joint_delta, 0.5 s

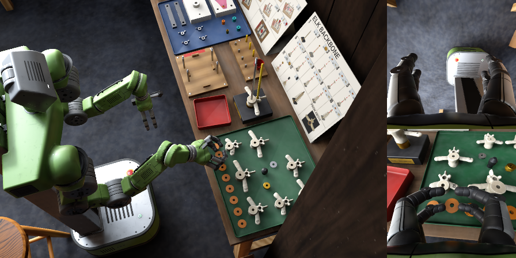R joints -2 -26 72 91 34 -101 119, 588 -172 865, 80 7 -60, 9 -100 0, 15, tips 18 -18 129, 18 13 128, -18 20 131, -18 -19 130. L joints -3 -62 95 84 111 159 -156, 342 184 715, 0 0 -100, 0 -100 0, 126, tips 18 74 147, 18 -74 147, -18 -74 147, -18 74 147. Torso joints 477. Base. Camera 401 -746 2196, 7 47 -88, 96 -28 -7

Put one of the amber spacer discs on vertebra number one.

R450685588349535327626499t500500500i500500500m500495498r500506498 L500501495501509490509500 T503 B500500500
